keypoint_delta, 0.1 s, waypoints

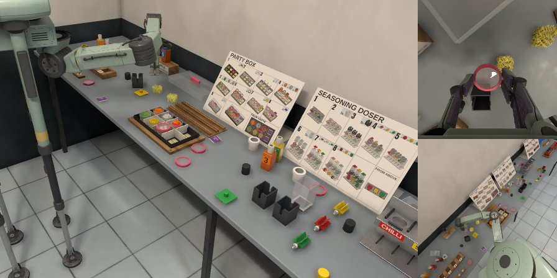R -226 717 1693, 1 100 1, 11 1 -99, 57. Base. Camera 819, 4 55 83, 100 -7 0

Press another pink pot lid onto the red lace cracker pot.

R535499404500500482495499515 B500500500
